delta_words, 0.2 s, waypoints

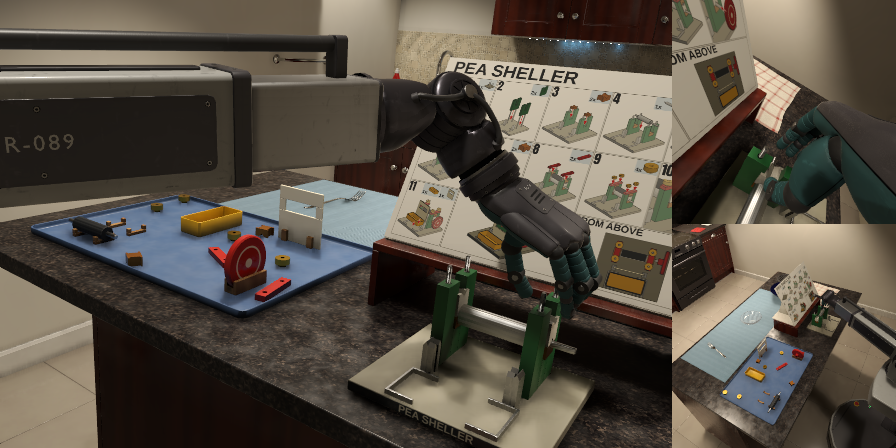R 255 250 631, 18 97 14, 82 -7 -57, 37, tips 15 22 122, 21 74 123, 4 73 123, -13 75 120, -27 79 107. Base. Camera 381, 2 29 96, 100 -7 0

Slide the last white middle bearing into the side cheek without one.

R open 56t500468500i503530496m502532499r504458464l509454470
